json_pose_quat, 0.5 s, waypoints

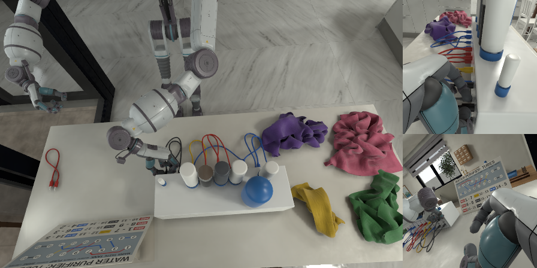R 473 -478 182, 8 90 -42, 98 -1 17, 11, tips 24 36 133, 26 80 136, 9 54 93. L 814 -16 97, 53 14 -84, 27 -96 1, 1, tips 17 -43 131, 28 -73 136, 9 -56 78. Base. Camera 1054 165 970, -43 -2 -90, 5 100 -5
{"right": {"position": [0.473, -0.478, 0.182], "rotation": [0.321, -0.566, -0.626, -0.430], "gripper": 0.011, "thumb": [0.024, 0.036, 0.133], "index": [0.026, 0.080, 0.136], "middle": [0.009, 0.054, 0.093]}, "left": {"position": [0.814, -0.016, 0.097], "rotation": [0.033, -0.949, -0.133, -0.283], "gripper": 0.001, "thumb": [0.017, -0.043, 0.131], "index": [0.028, -0.073, 0.136], "middle": [0.009, -0.056, 0.078]}, "base": [0.000, 0.000, 0.000]}

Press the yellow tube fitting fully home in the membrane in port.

{"right": {"middle": [0.009, 0.054, 0.092]}, "left": {"position": [0.770, 0.018, 0.133], "rotation": [-0.042, -0.947, -0.012, -0.318], "gripper": 0.011, "thumb": [0.022, -0.036, 0.132], "index": [0.026, -0.082, 0.135], "middle": [0.009, -0.055, 0.091]}}
